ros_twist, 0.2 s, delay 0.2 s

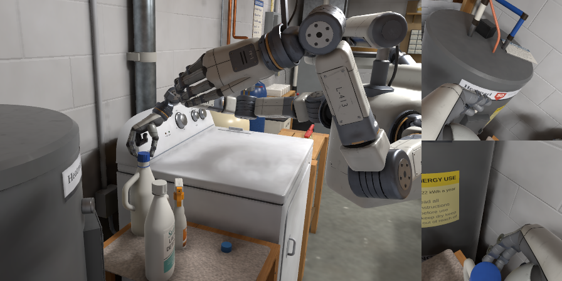R 568 -405 285, 9 42 -90, 98 -22 -1, 31, tips 15 22 124, 24 69 125, 6 68 125, -10 43 56, -22 42 51. L 535 87 586, -6 -89 -45, -99 0 13, 96, tips 15 12 123, 21 -106 124, 4 -106 125, -13 -107 122, -28 -104 102. Camera 776 693 664, -36 -89 -29, -93 37 3

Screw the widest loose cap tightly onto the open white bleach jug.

right_twist: {linear: {x: 0.001, y: 0.001, z: -0.032}, angular: {x: 0.00, y: 0.00, z: 0.00}}
right_gripper: {position: 0.016}
right_thumb: {thumb_x: 0.000, thumb_y: 0.000, thumb_z: 0.000}
right_index: {index_x: 0.000, index_y: 0.000, index_z: 0.000}
right_middle: {middle_x: 0.000, middle_y: 0.000, middle_z: 0.000}
right_ring: {ring_x: 0.000, ring_y: 0.000, ring_z: 0.000}
right_little: {little_x: 0.000, little_y: 0.000, little_z: 0.000}
left_twist: {linear: {x: 0.000, y: 0.000, z: 0.000}, angular: {x: 0.00, y: 0.00, z: 0.00}}
left_gripper: {position: 0.096}
left_thumb: {thumb_x: 0.000, thumb_y: 0.000, thumb_z: 0.000}
left_index: {index_x: 0.000, index_y: 0.000, index_z: 0.000}
left_middle: {middle_x: 0.000, middle_y: 0.000, middle_z: 0.000}
left_ring: {ring_x: 0.000, ring_y: 0.000, ring_z: 0.000}
left_little: {little_x: 0.000, little_y: 0.000, little_z: 0.000}
